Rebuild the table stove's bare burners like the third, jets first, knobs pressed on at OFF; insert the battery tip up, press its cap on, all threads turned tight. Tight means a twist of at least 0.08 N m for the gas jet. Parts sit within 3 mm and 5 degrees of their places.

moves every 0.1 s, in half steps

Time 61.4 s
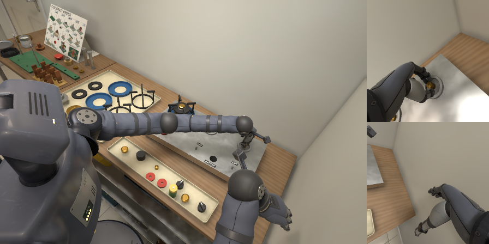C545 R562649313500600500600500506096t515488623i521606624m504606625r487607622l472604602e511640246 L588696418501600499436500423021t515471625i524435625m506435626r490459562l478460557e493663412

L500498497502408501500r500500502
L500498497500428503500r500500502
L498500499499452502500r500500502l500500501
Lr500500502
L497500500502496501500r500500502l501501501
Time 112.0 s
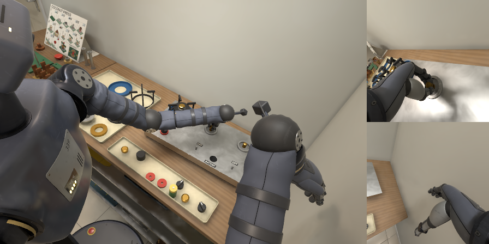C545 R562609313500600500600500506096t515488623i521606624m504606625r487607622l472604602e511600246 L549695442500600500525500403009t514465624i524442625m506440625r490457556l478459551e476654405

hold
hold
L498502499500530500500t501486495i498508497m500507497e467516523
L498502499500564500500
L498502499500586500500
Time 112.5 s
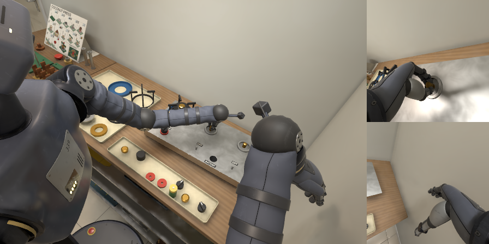C545 R562609312500600500600500506096t515488623i521606624m504606625r487607622l472604602e511601246 L549696442500600500494500400008t514465624i523443625m506440625r490457556l478459551e469657409

L498502499498600499500
L498502499498606499500e412502571
L498502499500606500500
L498502499500606500500
L498502499498604499500
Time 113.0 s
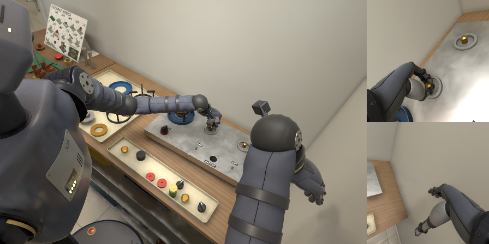C545 R562609313500600500600500506096t515488623i521606624m504606625r487607622l472604602e511600246 L549696442500600500413500451009t514465624i523443625m506440625r490457556l478459551e449656428

L498502499498598499500
L498502499498592499500
L498502499498588499500
L498502499500584500500
L498502499499584502500
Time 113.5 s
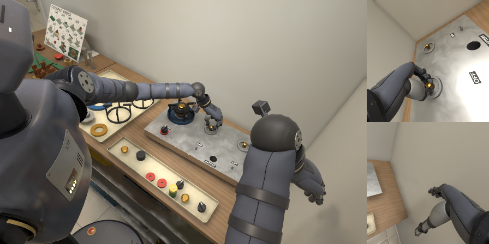C545 R562609313500600500600500506096t515488623i521606624m504606625r487607622l472604602e511600246 L548696442500600500403500525009t514465624i523443625m506440625r490457556l478459551e448646438

L500502500499590502500
L500502500500592500500
L498502499498582499500
L500502497500566500500
L500502497500538500500
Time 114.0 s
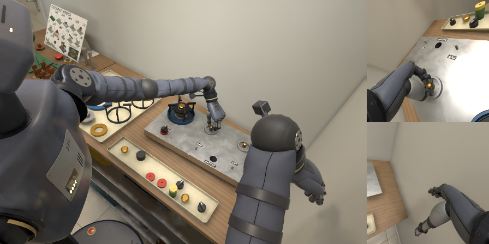C545 R562609313500600500600500506096t515488623i521606624m504606625r487607622l472604602e511600246 L548696442500600499450500587009t514466624i523444625m506441624r490457556l478459551e469637432

hold
L498500499502502501500
hold
Lt502487496i499505498m500505498
Lt501495498i500502499m500502499
L501500498500498500500t500501500i500499500m500499500
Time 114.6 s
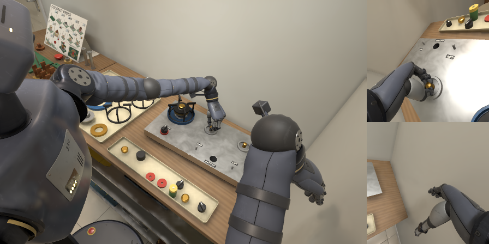C545 R562609313500600500600500506096t515488623i521606624m504606625r487607622l472604602e511600246 L548696442499600499453500588010t514467624i523443625m505441624r490457556l478459551e472635431

L503500500500496500500t500502500i500498500m500498500
L502500501501492498500t500503500i500497500m500496500
L502500501503470500500t500503500i500496500m500496500
L500500503502440501500m500498500
L499500502500418500500i500497500r500500501l500500501
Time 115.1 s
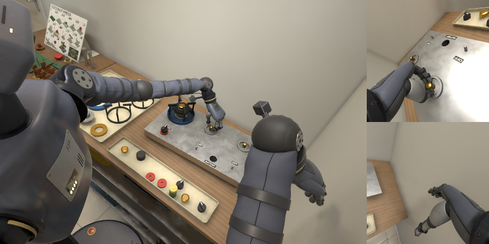C545 R563609313500600500600500506096t515488623i521606624m504606625r487607622l472604602e511600246 L549696443499600500427499568019t514471624i523438625m505436624r490457556l478459551e463640434

L497498498498408499500i500497500r500502504e409546513
R498500499 L499498494498404499500t501500500m501499501r500501503l501502505e431562482
L501498496501404498500r500502506l500501503e458576450
L501500498500402500500r500501505l501502504e478568440
L500500500500400500500i501499501r500500504l501502503
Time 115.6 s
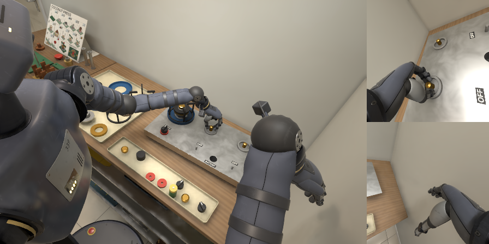C545 R562609312500600500600500506096t515488623i521606624m504606625r487607622l472604602e511600246 L549696442500600499401500484020t515471624i523436625m506435625r490460563l478461556e447656428

L500500500502398501500r500500502l501501503
L500502500502396501500r500500502
L504500498502394501500r500500502
L502500497500394503500l500499501
L504500495500394503500
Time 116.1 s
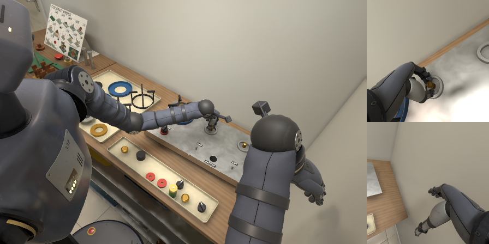C545 R562609312500600500600500506096t515488623i521606624m504606625r487607622l472604602e511600246 L549696442501600499460500409021t515471624i524435626m506435625r490460566l479461559e457664410

L502500497500394503500l500500501
L502500497500394503500
L502500497500394503500
L504498495500406503500e590426481
L502496494500426503500
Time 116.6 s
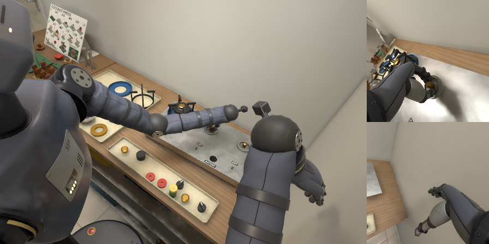C545 R562609312500600500600500506096t515488623i521606624m504606625r487607622l472604602e511601246 L549696442501600500550500413021t515471624i524435626m506435625r490460566l478461560e482652397

L500496497500452503500
L500498497499478502500
L498498499
L498498499500500500500
hold
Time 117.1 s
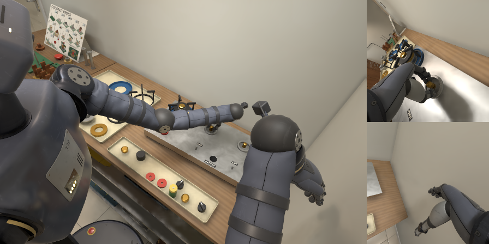C545 R562609313500600500600500506096t515488623i521606624m504606625r487607622l472604602e511601246 L549696442500600500563500422021t515471624i524435626m506435625r490460566l478461560e488645397

hold
L500500500500502500500t500495500i500507500m500505500
hold
L500500500500504500500i500507499m500506500
L500500500500510500500t500496500i499502499m500506500
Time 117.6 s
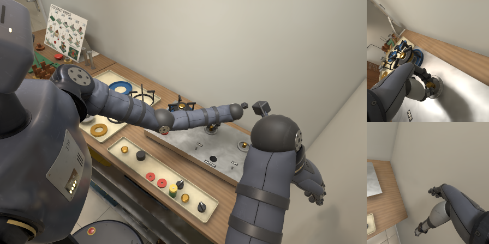C545 R562609313500600500600500506096t515488623i521606624m504606625r487607622l472604602e511601246 L549696442500600500561500421012t515467624i525440626m507441626r490460566l478461560e487645397

L500500500500534500500t500499500i499504499m500501500
L500500500500562500500t501494498i499506498m500502498r500500499l501500499
L500500500500586500500t501488496i499509498m499504497r500500497l501500497
L500500500498600499500t501487495m499505497e408562538
L500500500498604499500t500490497i498506498r500500497l501500497
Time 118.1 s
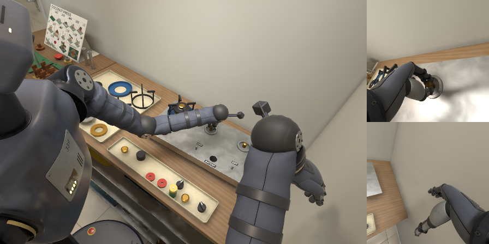C545 R562609312500600500600500506096t515488623i521606624m504606625r487607622l472604602e511601246 L549696442500600500493500400008t515465624i525442626m506442625r490460563l479461557e471660402

L498500499500606500500i498506498r500500497l501499497
L498500499501606498500t501488496i498507497e413514567
L500500500498606499500t500490497r500500497l500500498
L500500500498608499500t500489496l500500498
L500500500498606499500t501487496i498508498m501506498r500499497l500500498
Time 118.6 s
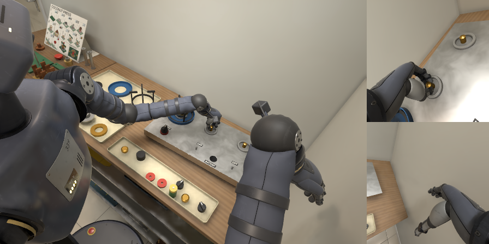C545 R562609313500600500600500506096t515488623i521606624m504606625r487607622l472604602e511601246 L549696442500600500411500454008t515465624i524442625m505442625r490460559l479460553e449662420

L500498500500602500500t501486495i498508497l500499498
L500500500500598500500r500499498
L500500497497596500500r500499498l500499499
L498498499497596500500
L500500500498598499500
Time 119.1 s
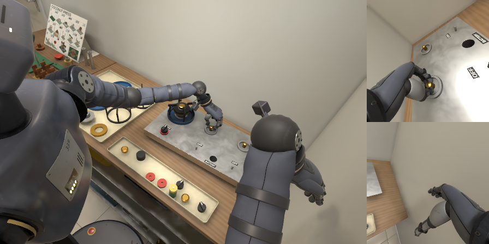C545 R562609313500600500600500506096t515488623i521606624m504606625r487607622l472604602e511601246 L549696443499600500410499543008t515465624i524442625m506442625r490458556l478459551e451650433

L500500500500602500500r499499499l500499499
L501498498500592500500
L501500498498574499500
L500498497498550499500
L500498497500524500500
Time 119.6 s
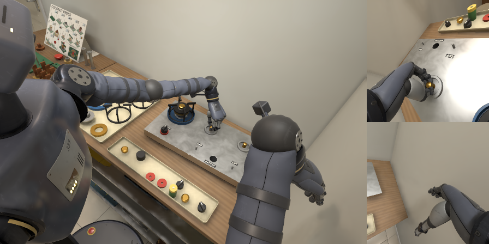C545 R563609313500600500600500506096t515488623i521606624m504606625r487607622l472604602e511601246 L549696443500600499456501590009t515465624i524442625m506442625r490457556l478458550e474635429

L498498499502506501500
hold
hold
L498496499500498500500t500493498i500504499m500503499
L498496499500492500500t501500500i500500501m500501500
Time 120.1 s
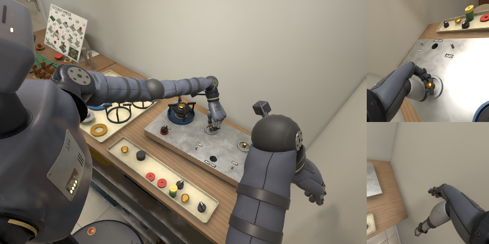C545 R563609313500600500600500506096t515488623i521606624m504606625r487607622l472604602e511601246 L549696443499600499456501590009t515466624i524442626m506442625r490457556l478458550e476634429

L498496499502468501500t500501500i500498500m500499500
L498498499502444501500t500502500i499497500m500497500
L497498500501422498500t500503499i500496499m500496499
L498498499501406498500m500496500e403562508
L498500496500400500500i500498500e421564485
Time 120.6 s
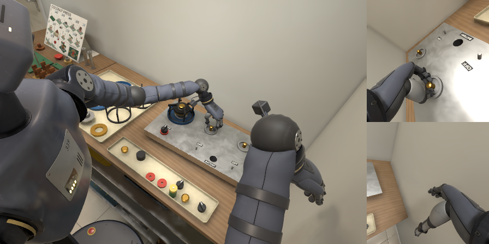C545 R562609313500600500600500506096t515488623i521606624m504606625r487607622l472604602e511600246 L549695442499600500410499544018t515470623i524437625m507437625r490457556l478458550e456647433

L500500497498400499500i500498500m500498500r500500501l500500501
L501500498501400498500t500500501r500500503l500502503e462548468
L501500498500400500500m500499500r501503505l501503504
L501500498500396500500t500500501r500502506l501501504
L501500498502394501500r500501503l501500503
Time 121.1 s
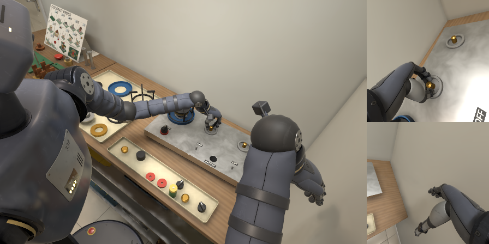C545 R562609313500600500600500506096t515488623i521606624m504606625r487607622l472604602e511601246 L549695442500600499413500451020t514471624i524436625m507435625r490460562l478460555e448661422

L501500498502392501500r500500502l500500502
L501500498502392501500r500500502l500500502
L502500497502392501500r500500502
L502500497500392503500r500500502l500500502
L502500497500392503500r500500502
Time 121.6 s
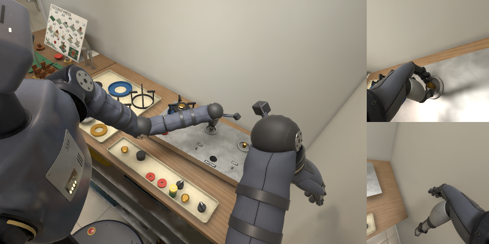C545 R562609312500600500600500506096t515488623i521606624m504606625r487607622l472604602e511601246 L549695443502600500496500400020t514471625i524436625m507435625r490460565l478460558e466663403

L502500497500392503500r500500502
L502500497499400502500l501500501
L501498496499420502500
L501498496500448503500
L500498497500476503500
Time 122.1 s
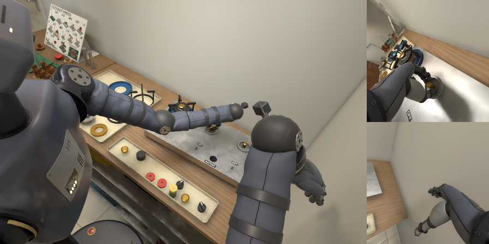C545 R563609313500600500600500506096t515488623i521606624m504606625r487607622l472604602e511601246 L549695442500600501564500423020t514471625i524436625m507435625r490460566l479461559e488645396

hold
hold
hold
Lt501494500i500504500m500505500
L500500500500502500500
L500500500500504500500t500495500i500504500m500505500
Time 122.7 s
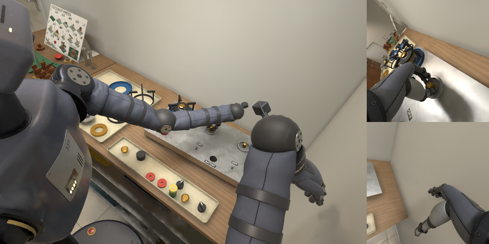C545 R562609312500600500600500506096t515488623i521606624m504606625r487607622l472604602e511601246 L549695442500600501564500423014t515467625i524438625m507439625r490460566l479461559e489644396

L500500500500510500500t500500499i500505500m500505500
L500500500498534499500t500496499i499501500m500502499
L500500500498562499500t501489497i499503499m499504498r500500498l500500499
L498500499500584500500t502484495i499506498m499506497r500500497l500500497e419574521
L498500499501598498500t501484494i499507497r500500497
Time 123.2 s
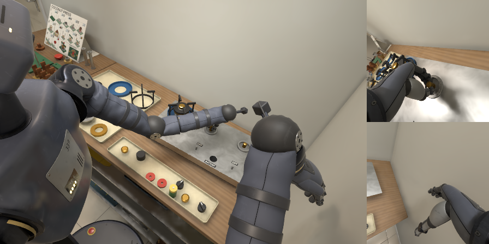C545 R562609312500600500600500506096t515488623i521606624m504606625r487607622l472604602e511601246 L549695442500600500525500403010t516465624i524440626m506441625r490460565l479460558e477656398

L499500502500606500500t500484495i499508497m500507497r500500497l501499498
L499500502500606500500t500485495r500500497l501499498
L499500502498606499500r500500497l501499498
L500500503498606499500m500507497r500500497l500500498e424498573
L502500501498606499500
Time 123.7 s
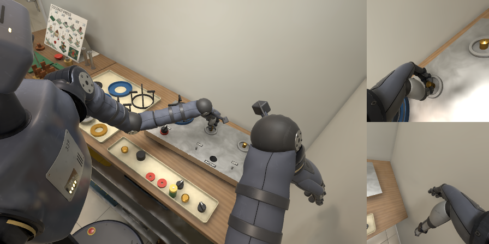C545 R562609313500600500600500506096t515488623i521606624m504606625r487607622l472604602e511600246 L549696442500600500432500427008t516464624i524440625m506441625r490460560l479459554e453664413

L500500500498604499500r500499497l500500498
L500500500498602499500
L501500498498602499500
L501500498498602499500t499485495r500499499l500499499
L501500498498602499500
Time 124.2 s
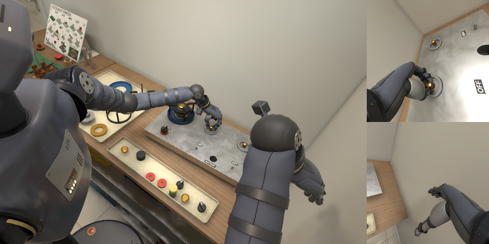C545 R562609313500600500600500506096t515488623i521606624m504606625r487607622l472604602e511600246 L548696443499600500400499507008t516464624i524441625m506441625r490459557l479459552e449653430

L501500498498600499500
L501500498500600500500r499499499l500500499
L502498497500590500500
L502498497498572499500
L500498497500544500500
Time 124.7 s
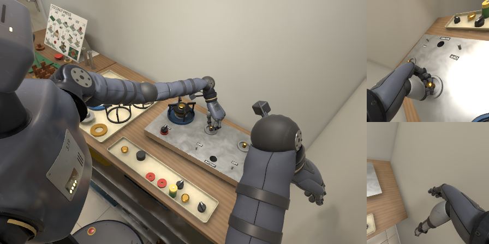C545 R562609313500600500600500506096t515488623i521606624m504606625r487607622l472604602e511601246 L549696443500600499447500585008t515465624i524441625m506442625r490458556l478459551e471638430

hold
L500498497
L500498497500500500500
hold
Lt500486495i498506498m500506497r500499500
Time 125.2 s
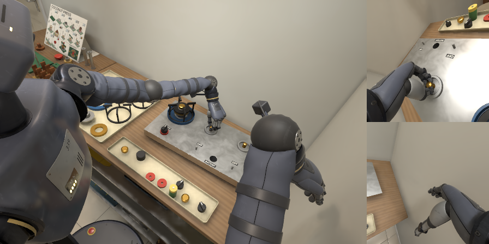C545 R562609313500600500600500506096t515488623i521606624m504606625r487607622l472604602e511600246 L549696443500600499454501589009t515465624i524441625m506442625r490458556l478459551e474636429

Lt500494498i499502499m500503499
L500498497500496500500t500501500i500499500m500499500r500501500
L500500497502474501500t500501500i501498500m500498500r500501500
L498500499502446501500t500502500i501497500m500497500
L497500500500422500500t500502500i500496500m500496500
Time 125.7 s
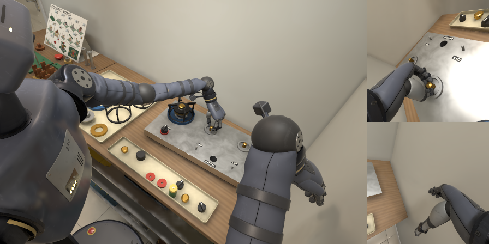C545 R562609312500600500600500506096t515488623i521606624m504606625r487607622l472604602e511600246 L549696443499600500431499572015t514468625i525438625m506439625r490458556l478459551e466642431

L498500499501408498500t501504499m500496500r500501502l500501501
L498500499501402498500r500501506l501502505e418554498
L500498497498402499500t500502500r500501506l500501504
L501498496498402499500r500501503l500501503
L502500497500402500500r500500502l500500503e486542459
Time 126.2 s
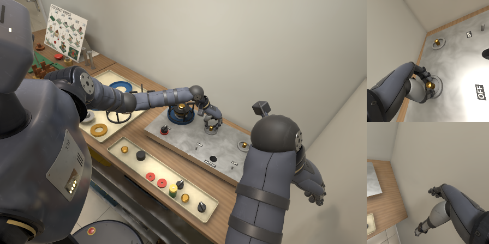C545 R562609312500600500600500506096t515488623i521606624m504606625r487607622l472604602e511601246 L549696442500600499401500489021t515472624i524436625m506436625r490460562l478461555e447655430

L501500498500398500500r500500502
L501500498500396500500r500500502l501499503
L501500498502394501500r500500502l501500502
L501500498500392503500r500500502
L502500497500394503500
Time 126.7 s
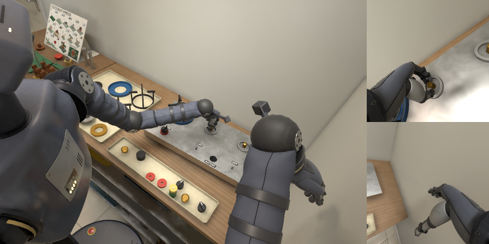C545 R562609313500600500600500506096t515488623i521606624m504606625r487607622l472604602e511601246 L549696442501600499455500411021t515472625i524436625m506436625r490460565l479460559e456664412

L502500497500394503500
L502500497500394503500
L502500497500394503500
L502500497500400503500
L501498496500420503500
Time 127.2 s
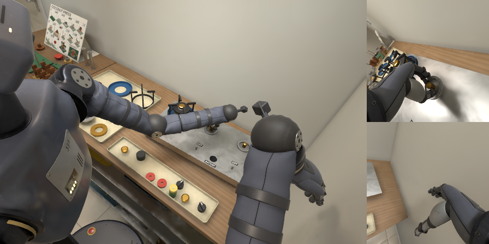C545 R562609312500600500600500506096t515488623i521606624m504606625r487607622l472604602e511601246 L549696442501600501548500412021t515472625i524436625m506436625r490460566l479461559e481653397

L501498496499446502500
L498498499499474502500
L498498499500492500500
hold
hold
hold
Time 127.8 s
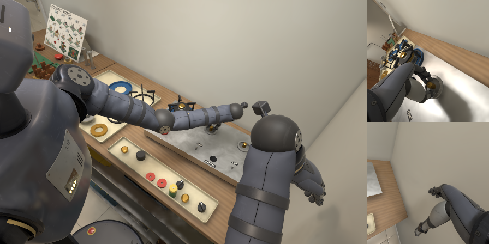C545 R562609313500600500600500506096t515488623i521606624m504606625r487607622l472604602e511601246 L549696442501600501563500422021t515472625i524436625m506436625r490460566l479461559e488645396

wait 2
L500500500
hold
L500500500
hold
Lt500497500i500501501m501502500
Lt500494500i500503501m501505500
L500500500500502500500i499505500m500505500
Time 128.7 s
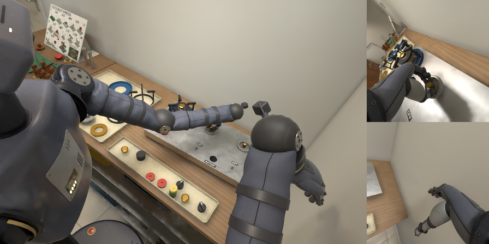C545 R562609313500600500600500506096t515488623i521606624m504606625r487607622l472604602e511601246 L549696442501600500563500422017t515469625i524437626m507438625r490460566l479461559e488645396

L500500500500504500500t500495500i499507500m500505500
L500500500500506500500t500499500i500504500m499500500
L500500500500526500500t501494498i500503499m500502499
L498502499500556500500t501488496i499505497m500505497r500500497l500500498
L498500499500580500500t501486495i498506497m500507497e423570521
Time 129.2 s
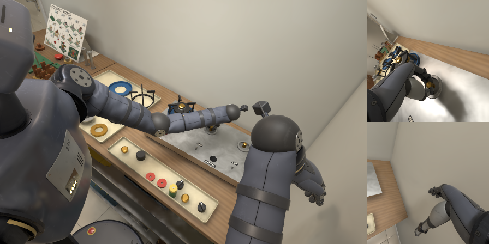C545 R563609312500600500600500506096t515488623i521606624m504606625r487607622l472604602e511601246 L549696442501600500543500410010t516465624i524441626m506440625r490460565l479460559e482652397

L497500500500596500500r500500497l501500497
L497500500500602500500t500487495i499507497r500500497
L499498502500604500500l501499498
L499498502498604499500i499507498m500507497r500500497l500500498e416518564
L499498502498604499500l500500498
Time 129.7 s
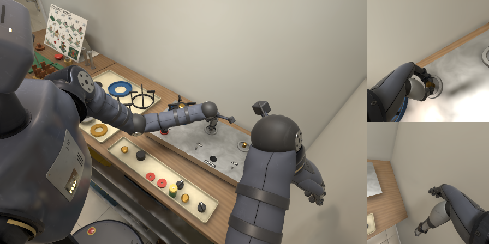C545 R562609313500600500600500506096t515488623i521606624m504606625r487607622l472604602e511601246 L549696442500600500451500413009t516464624i524441625m506441625r490460560l479460555e458664410

L500498500498604499500t499487496r500499497l500500498
L500498500498604499500
L500498500498602499500r500499498l500499498
L500500500498600499500
L500500500498596499500
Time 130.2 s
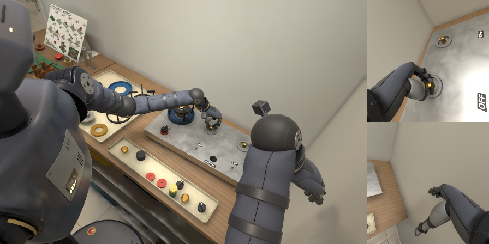C545 R562609313500600500600500506096t515488623i521606624m504606625r487607622l472604602e511601246 L549696442499600500400500492009t515464624i524441625m506441625r490459557l478459552e447656428

L500498500497594500500r499499499l500499499
L500498500497596500500
L501500498498598499500
L501498498498592499500
L501498498498576499500
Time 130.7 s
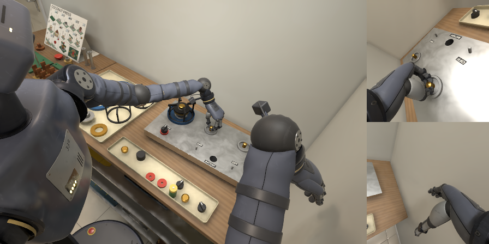C545 R562609313500600500600500506096t515488623i521606624m504606625r487607622l472604602e511601246 L549696443499600500426500567009t515465624i524441625m506441625r490458556l478458551e464643432

L501498498500552500500
hold
L500498497501506498500
hold
hold
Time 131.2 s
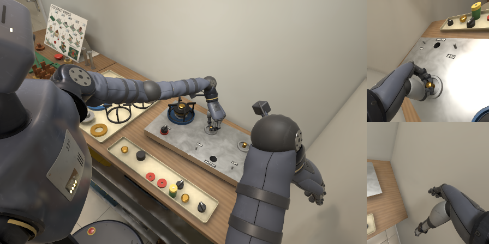C545 R562609313500600500600500506096t515488623i521606624m504606625r487607622l472604602e511601246 L549696443500600499451501587009t515465624i524442625m506441625r490458556l478458551e472637430

L498498499502498501500t500492498i499503499m500503499r500499500
L500496500502492501500t500499500i500501500m500501500r500500499
L500498500502466501500t500501500i500499500m500499500r500501500
L500498500500440500500t500502500i500497500m500497500r500501500
L497498500501420498500t500503500i500496500m500496500
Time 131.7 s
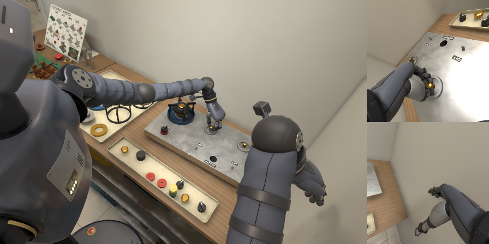C545 R562609312500600500600500506096t515488623i521606624m504606625r487607622l472604602e511601246 L549696442499600500431500573014t514468625i524440625m506440625r490459556l478458551e464643432

L497500500501410498500i500496500r500499500
L498500496498406499500i500498500e429548493
L500498497498404499500r500500501l500500501e451548475
L501500498500402500500t500501500i500499500m500499500r500500503l500501501
L501500498500400500500r500501503l501502505
